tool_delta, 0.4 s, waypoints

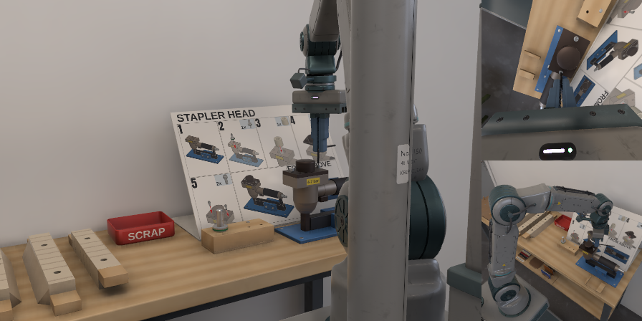R 168 166 1078, 0 100 -1, -84 1 54, 3. Camera 355, 0 18 98, 100 3 0

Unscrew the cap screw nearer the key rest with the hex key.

R505492500500501609497
